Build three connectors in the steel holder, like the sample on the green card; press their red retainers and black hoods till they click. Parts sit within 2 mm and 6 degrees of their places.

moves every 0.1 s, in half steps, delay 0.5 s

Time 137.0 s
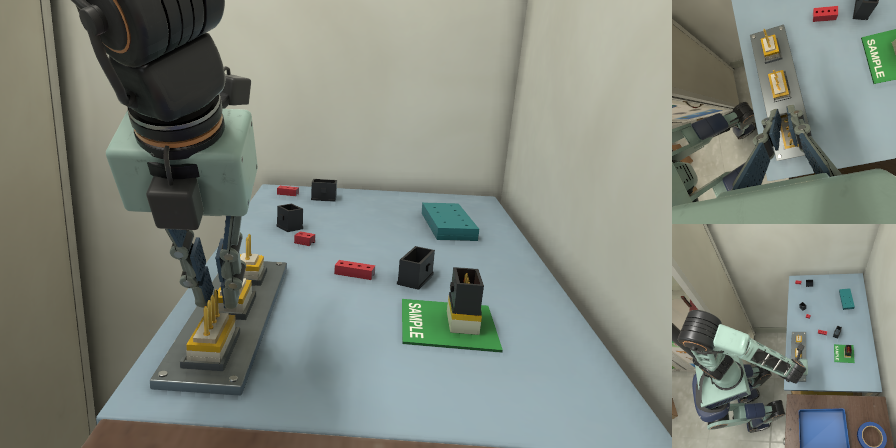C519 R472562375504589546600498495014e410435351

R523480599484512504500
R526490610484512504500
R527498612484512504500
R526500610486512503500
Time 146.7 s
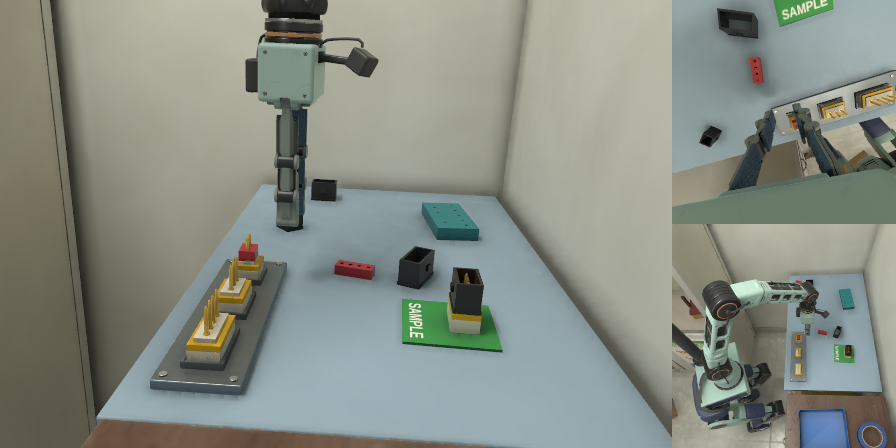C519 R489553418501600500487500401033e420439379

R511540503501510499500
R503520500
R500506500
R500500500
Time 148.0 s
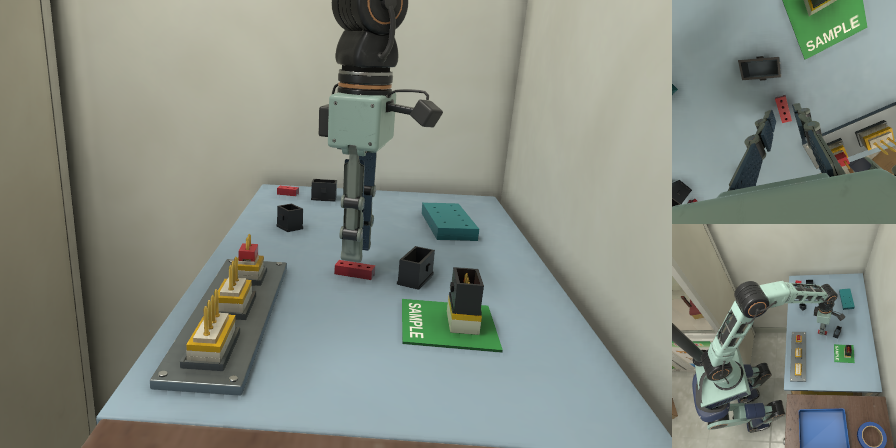C519 R507567424501600500471500404034e439453388

hold
hold
R500500500500500500467
hold
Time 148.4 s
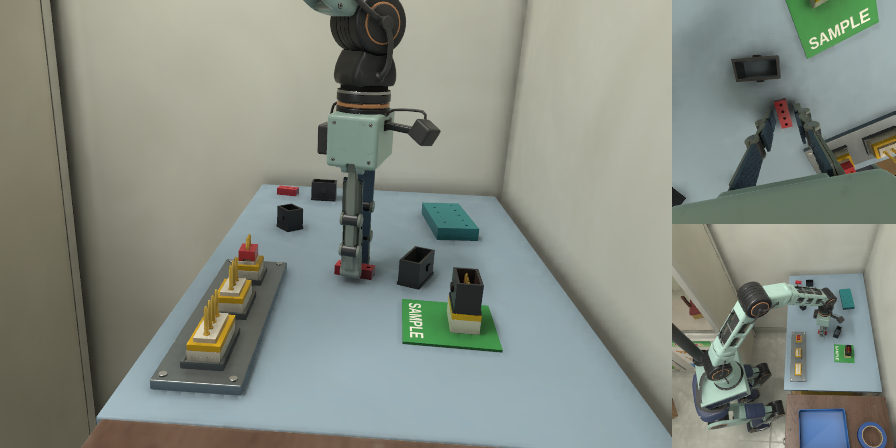C519 R507572424501600501471501404033e441454389

hold
hold
hold
hold
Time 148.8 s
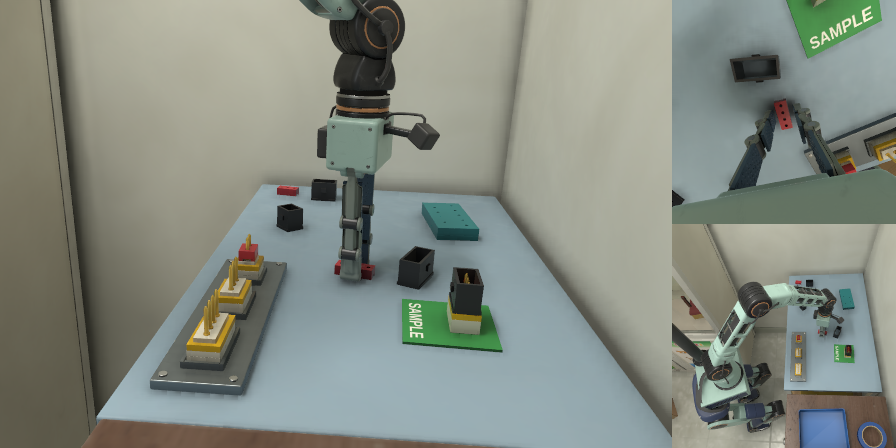C519 R507573424501600501471501404033e441454389

hold
hold
R500478500500514500500
R497456497500526500500
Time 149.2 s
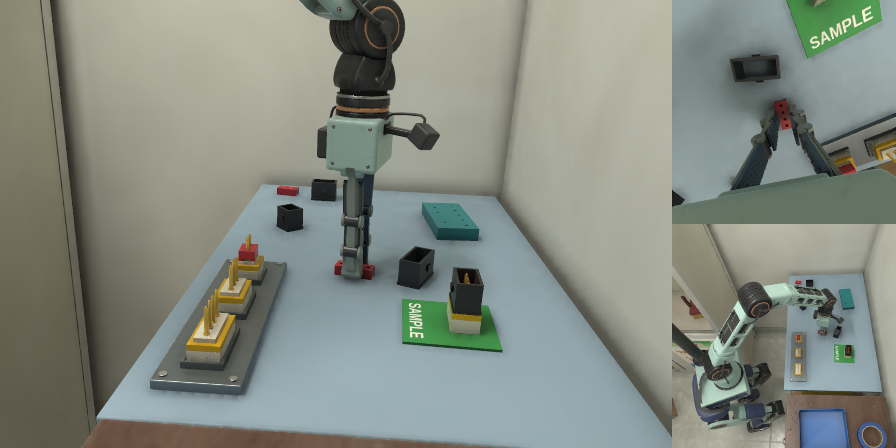C519 R507573424501600501471501404019e441455389

R489432486500536500500
R479422470499546501500
R463428446499550501500
R450446425499548501500
R443468412500548500500
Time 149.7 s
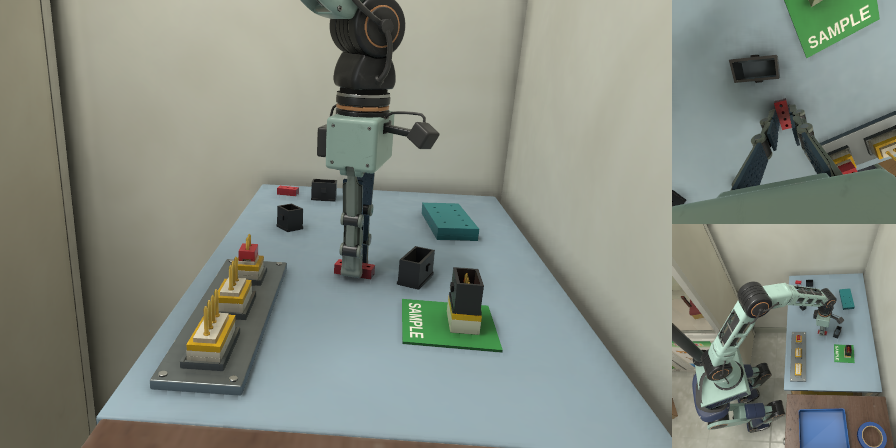C519 R507571424501600501467501406019e440454389

R439486408499548501500
R436498405499550501500
R436500405499550501500
R436500405499548501500
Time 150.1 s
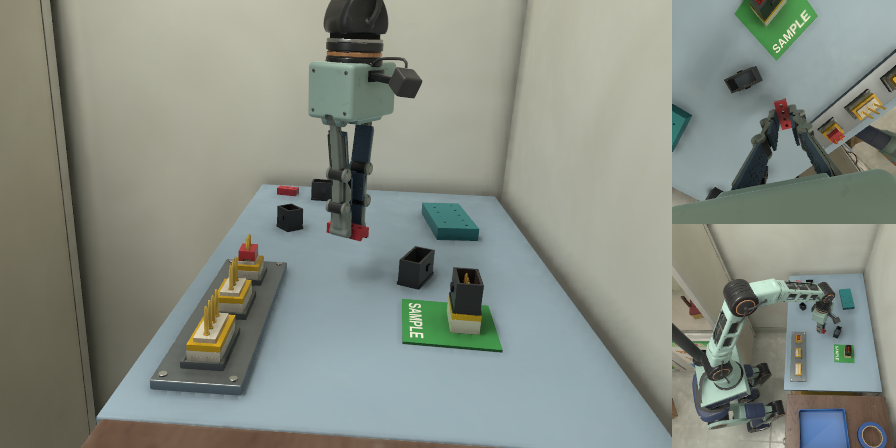C519 R502556417501600500439501420019e430446385

R438502407499548501500
R445506417499548501500
R455508432499548501500
R469512452499540501500
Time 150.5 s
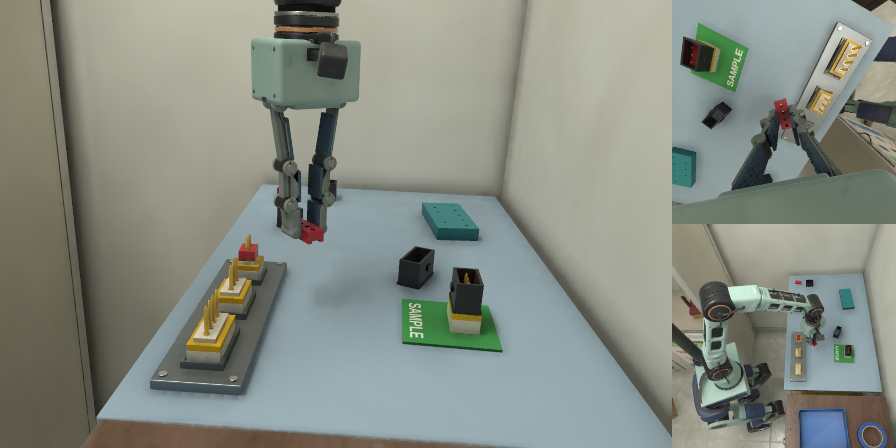C519 R489552397502600500415502448019e415437376

R480514469499530501500
R490510484499516501500
hold
hold
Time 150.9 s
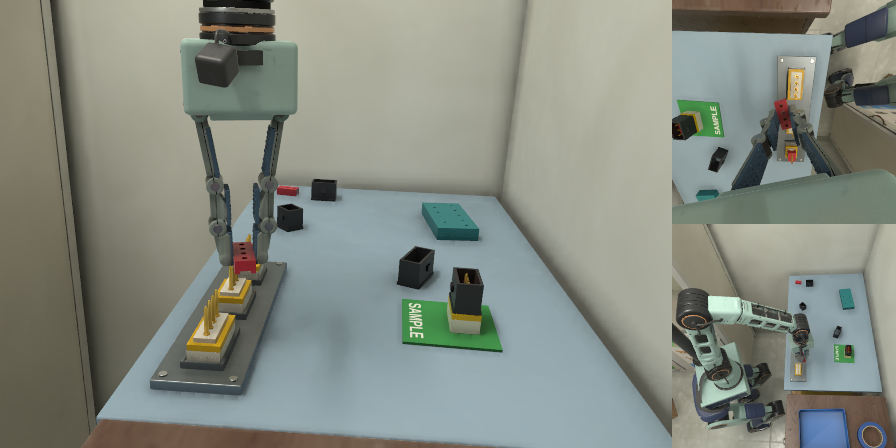C519 R476552378502600500402502482019e403433367

R501500501500500500500
hold
R501506501
R501510501
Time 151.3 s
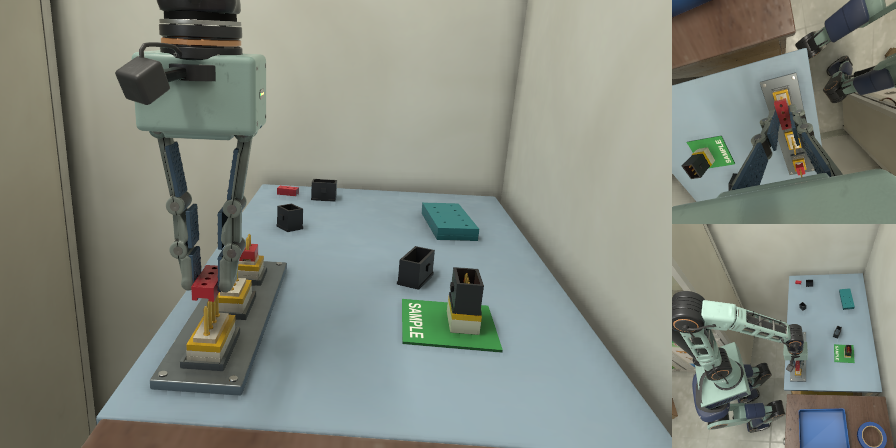C519 R471555370501600499400501505019e400432365

R500512500
R500512500
R500518500500502500500
R500522500
R500522500
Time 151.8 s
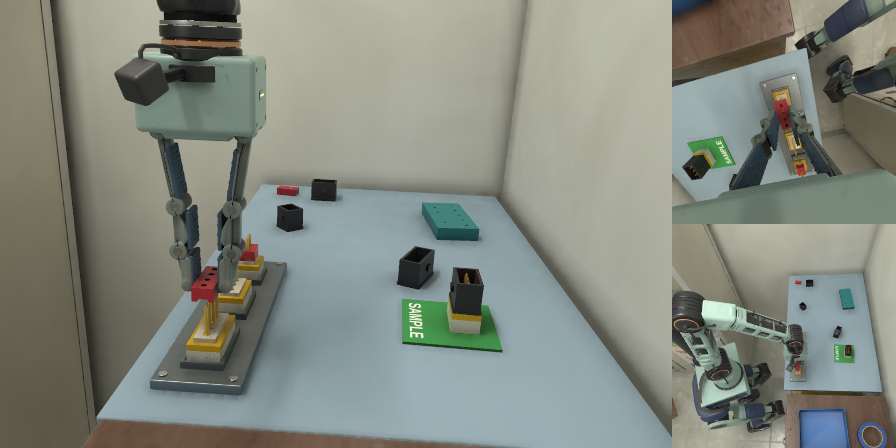C519 R472555370501600499400501505019e401433365

R500522500
R500520500
R500514500
R500506500
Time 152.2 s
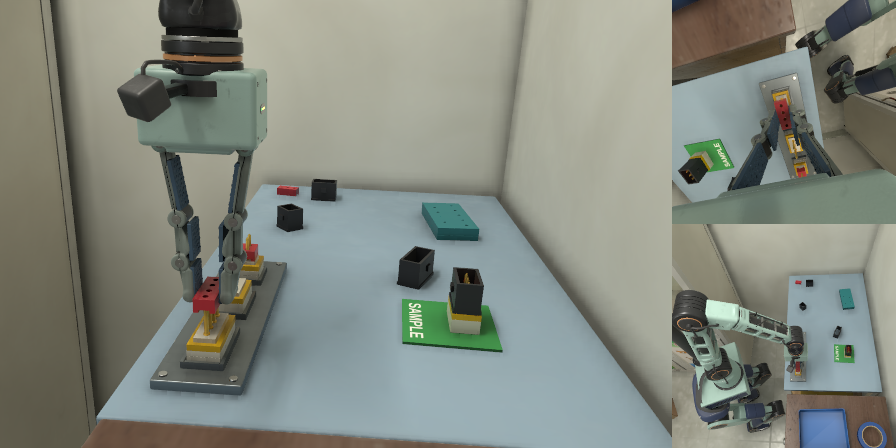C519 R472559370501600499400501506019e403433366

R500504500
hold
hold
R500508500
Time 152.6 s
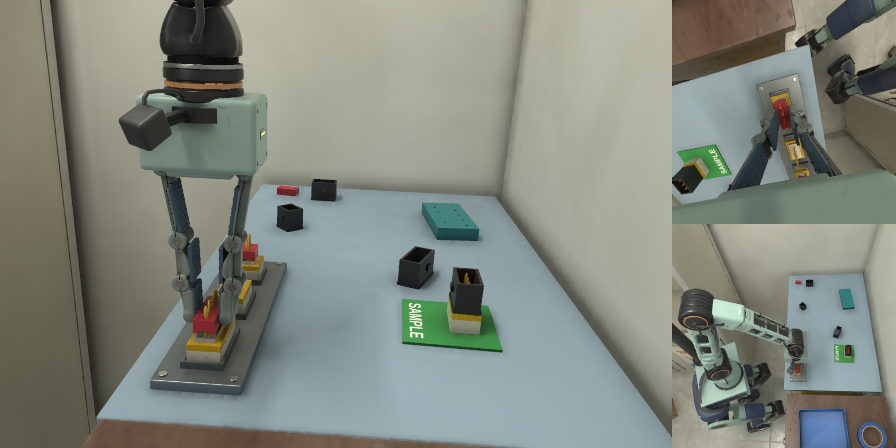C519 R472563370501600499400501506019e406434368

R500514500
R500518500
R500520500
R500520500
R500518500
R500514500
R500508500
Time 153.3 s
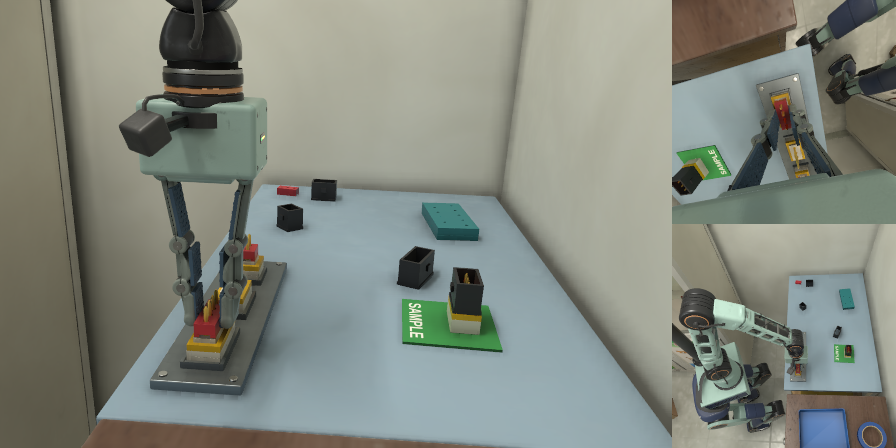C519 R472564370501600499400501506019e407434368

R500506500
R500502500
hold
hold
R500502500500500500511
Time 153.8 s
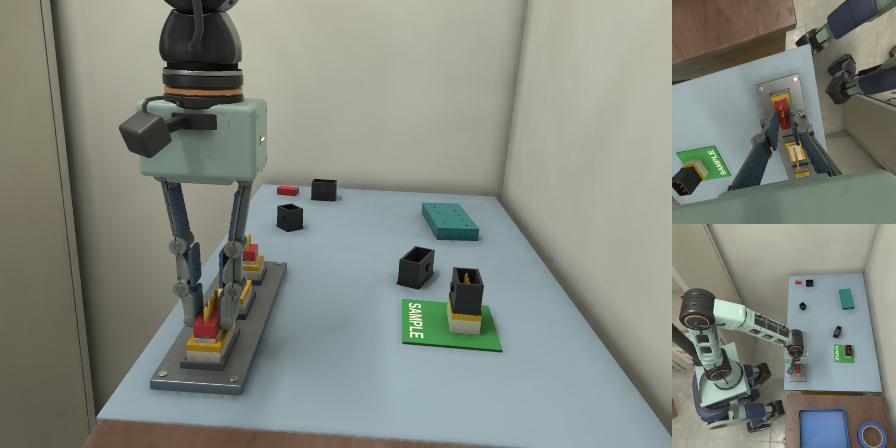C519 R472564370501600499400501506019e407434368

hold
hold
hold
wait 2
R500468500500496500500
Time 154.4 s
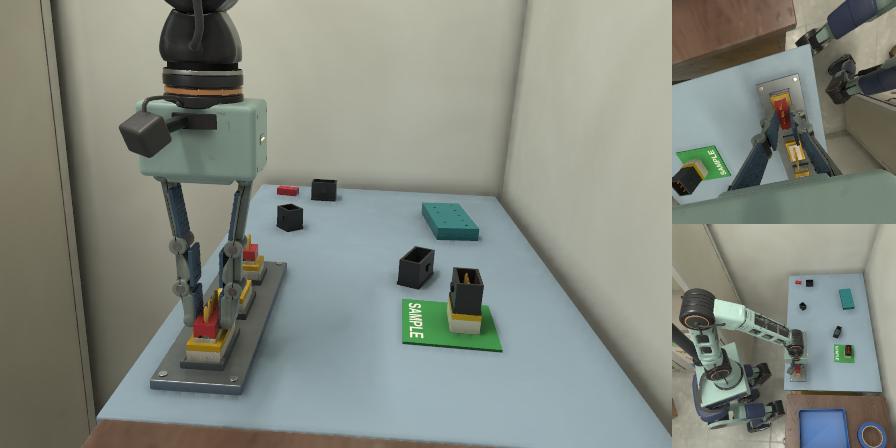C519 R472564370501600499400501506020e407434368

R500440508500490500515
R502440547500470497500
R506462588499450496500
R506480610497440494500
R506490616500440494500
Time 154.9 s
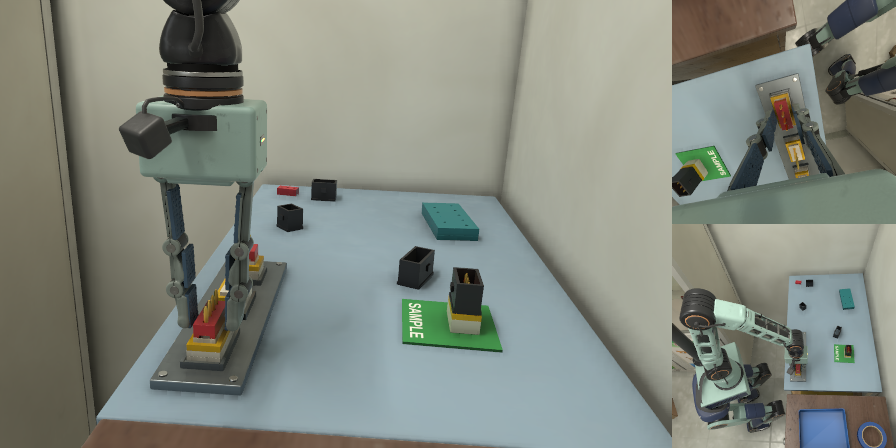C519 R472564370501600499400501506030e407434368

R505498620500438494500
R505500617500438494500
R505500617500438494500
R506500616501438493500
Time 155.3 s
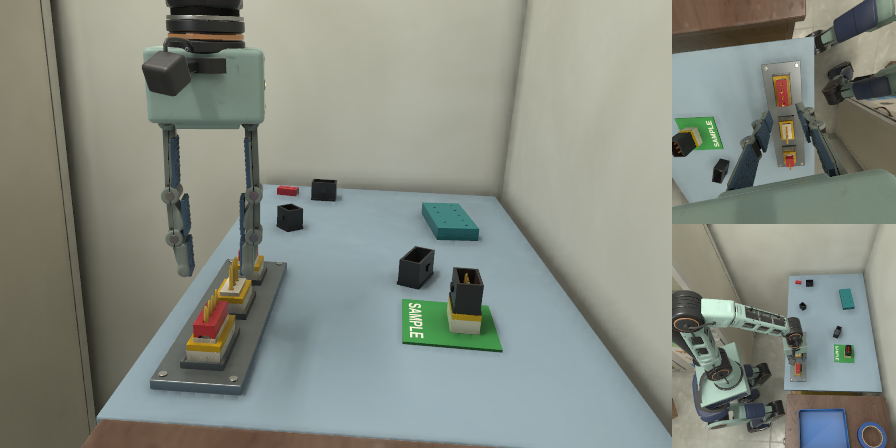C519 R472553380503600499401503484045e399432366

R506500619501438493500
R506500619500438494500
R506502619500438494500
R505502615503438494500
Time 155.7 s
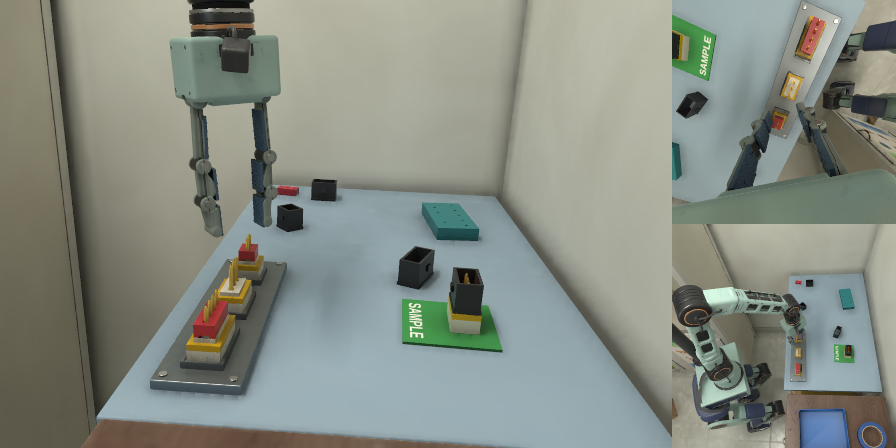C519 R473552406508600500419506442045e403433372

R507500615503438494500
R509500616501438493500
R506500616501440493500
R505500617501438493500
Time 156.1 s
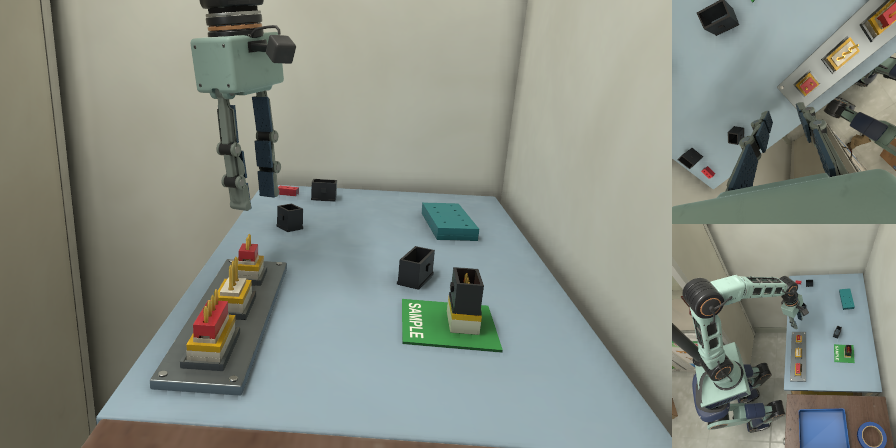C519 R474552431511599504454508411045e409436380

R506500616501440493500
R507502617501438493500
R507502617501438493500
R507504620501438493500
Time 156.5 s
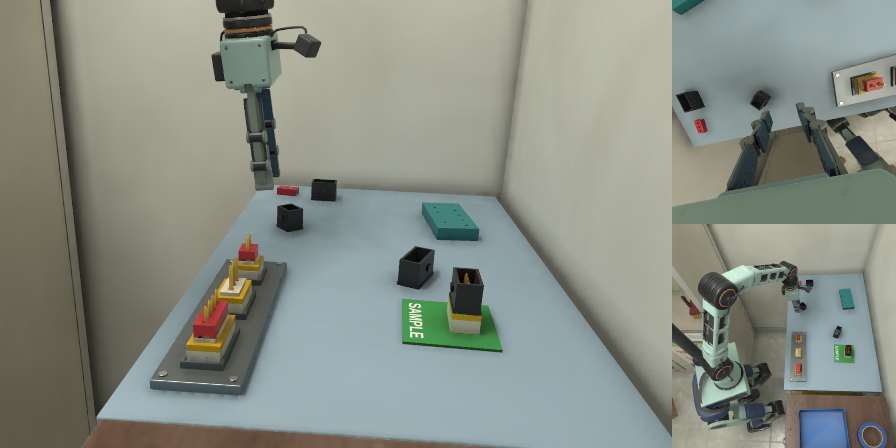C519 R475552457512599509500509400045e417441391

R506514616501440493500
R506526610501438493500
R506544588501438493500
R504554558501440493500
